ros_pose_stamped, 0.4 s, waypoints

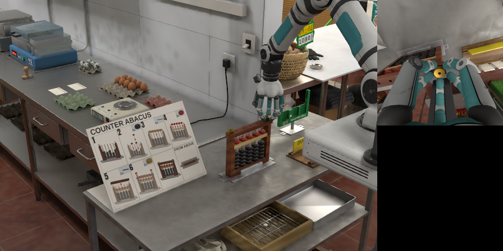R 625 -137 207, 0 0 -100, -92 -39 0, 31, tips 0 -24 146, 22 -7 146, 14 19 146, -14 19 146, -22 -8 146. Base. Camera -635 1212 987, 73 -55 -41, -61 -79 0
pose: {position: {x: 0.6253, y: -0.1368, z: 0.2074}, orientation: {x: 0.833, y: -0.553, z: 0.001, w: 0.000}}
gripper: {position: 0.0312}
thumb: {thumb_x: 0.0000, thumb_y: -0.0243, thumb_z: 0.1460}
index: {index_x: 0.0221, index_y: -0.0071, index_z: 0.1459}
middle: {middle_x: 0.0138, middle_y: 0.0188, middle_z: 0.1462}
ring: {ring_x: -0.0138, ring_y: 0.0185, ring_z: 0.1461}
little: {little_x: -0.0221, little_y: -0.0080, little_z: 0.1460}
base: {forward: 0.0000, left: 0.0000, turn_left: 0.000}

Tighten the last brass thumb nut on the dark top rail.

pose: {position: {x: 0.6249, y: -0.1368, z: 0.2090}, orientation: {x: 0.987, y: -0.160, z: 0.000, w: 0.001}}
gripper: {position: 0.0322}
thumb: {thumb_x: 0.0000, thumb_y: -0.0245, thumb_z: 0.1460}
index: {index_x: 0.0227, index_y: -0.0074, index_z: 0.1463}
middle: {middle_x: 0.0141, middle_y: 0.0193, middle_z: 0.1466}
ring: {ring_x: -0.0145, ring_y: 0.0195, ring_z: 0.1463}
little: {little_x: -0.0226, little_y: -0.0072, little_z: 0.1464}
base: {forward: 0.0001, left: 0.0000, turn_left: 0.000}
